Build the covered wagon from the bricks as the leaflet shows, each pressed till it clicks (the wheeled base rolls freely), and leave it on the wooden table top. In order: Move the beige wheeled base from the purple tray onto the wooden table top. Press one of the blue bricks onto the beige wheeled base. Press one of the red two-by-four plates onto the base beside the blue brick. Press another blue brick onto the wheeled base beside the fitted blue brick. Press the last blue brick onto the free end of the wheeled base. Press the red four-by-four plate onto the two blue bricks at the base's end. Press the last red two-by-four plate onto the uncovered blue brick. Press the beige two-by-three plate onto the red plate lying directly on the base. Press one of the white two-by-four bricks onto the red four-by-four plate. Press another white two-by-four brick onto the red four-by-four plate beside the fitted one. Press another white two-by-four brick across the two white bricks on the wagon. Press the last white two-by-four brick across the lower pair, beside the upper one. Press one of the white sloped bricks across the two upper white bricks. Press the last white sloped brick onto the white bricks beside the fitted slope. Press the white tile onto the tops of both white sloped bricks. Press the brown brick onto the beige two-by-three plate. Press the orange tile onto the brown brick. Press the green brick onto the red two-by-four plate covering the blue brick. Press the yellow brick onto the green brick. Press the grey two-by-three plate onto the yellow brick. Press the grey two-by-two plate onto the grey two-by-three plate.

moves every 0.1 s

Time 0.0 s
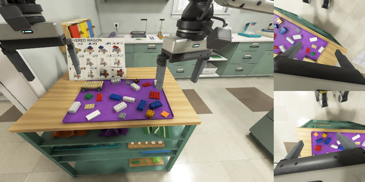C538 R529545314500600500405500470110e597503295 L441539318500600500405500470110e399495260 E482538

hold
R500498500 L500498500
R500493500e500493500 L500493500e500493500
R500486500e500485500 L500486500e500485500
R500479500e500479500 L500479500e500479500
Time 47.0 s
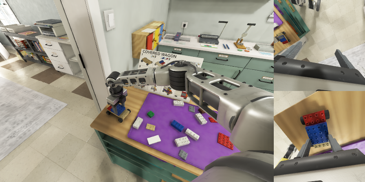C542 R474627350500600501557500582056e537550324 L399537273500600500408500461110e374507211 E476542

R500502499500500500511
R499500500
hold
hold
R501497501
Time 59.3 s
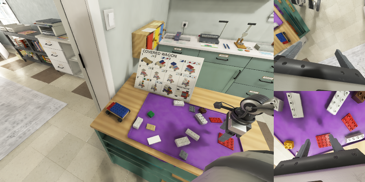C543 R604626307500600500558500581061e622524255 L399537273500600500408500461110e375507210 E476542

R527511493
R514507496e500503498
hold
hold
hold
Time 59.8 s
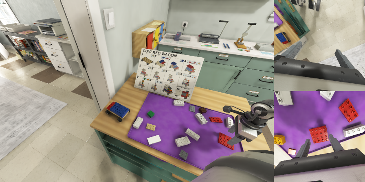C543 R612629305500600500559500581061e622524253 L399536273500600500408500461110e375506210 E476542

hold
R500501500
hold
R500505500
R500512500
R500517500
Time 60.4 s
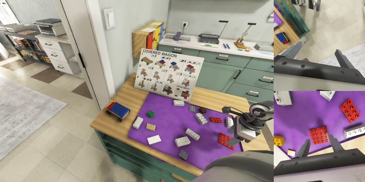C543 R612631305500600500559500581061e622525255 L399536273500600500408500461110e375506210 E476542

R500516500
R500512500
R501506500
R500503499
hold
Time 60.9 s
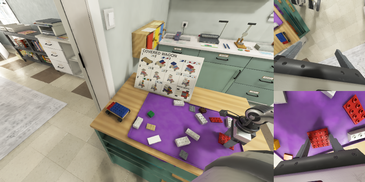C543 R612636305500600500559500581061e622526259 L399536273500600500408500461110e375506210 E476542

hold
R500501499500500500460
R500501499500500500460
R500501499500500500460
R500501500500500500490
R499499500500500500490
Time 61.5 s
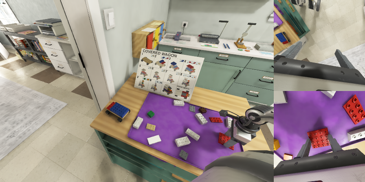C543 R612636305500600500559500581056e622526259 L399536273500600500408500461110e375506210 E476542

R497488500500500500490
R492476502e501495485
R476474507e501499489
R461478512500499500500e500501503
R452486515e499505517
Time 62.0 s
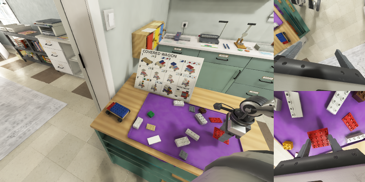C543 R600626309500600500558500581056e622526256 L399537273500600500408500461110e375507210 E476542

R449492515
R447495516
R448495515
R448495515
R448496515
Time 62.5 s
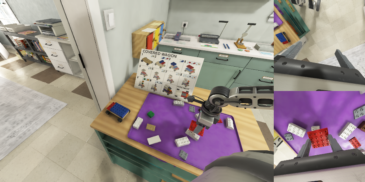C543 R572623317500600500558500581056e619531274 L399537273500600500408500461110e375507210 E476542

R448496515
R448496516
R448496516
R448495516500499501500
R448495515
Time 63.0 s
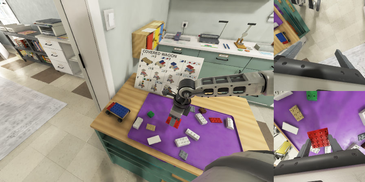C543 R547621325500600500558500582056e607537297 L399537273500600500408500461110e375507210 E476542

R448496515e461507539
R448496516e458503537
R448495516
R448495515
R448496515
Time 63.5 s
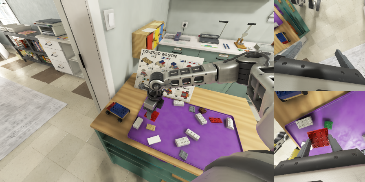C543 R516619335500600500557500582056e585540316 L399537273500600500408500461110e375507210 E476542

R448496515
R449496515500499500500
R448495515
R449496515
R453499514
